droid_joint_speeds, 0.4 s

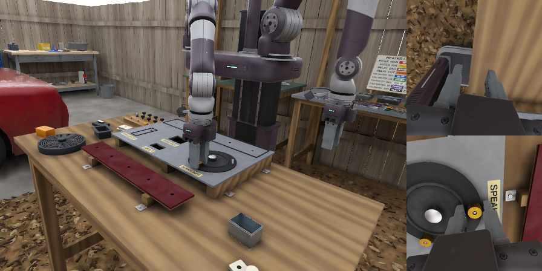R joints -46 67 23 54 0 36 -49, 403 168 72, 0 0 -100, 100 8 0, 29. L joints 80 17 58 105 21 0 -15, 103 432 133, 0 0 -100, 100 -6 0, 38. Torso joints 894. Base. Camera 913 643 413, -69 -63 -35, -68 73 5

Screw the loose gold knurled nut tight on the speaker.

[0.00, 0.01, -0.01, -0.01, 0.01, 0.02, -1.97, 0.69, 0.00, 0.00, 0.00, 0.00, 0.00, 0.00, 0.00, 0.59, 0.000, 0.000, 0.000, 0.000]
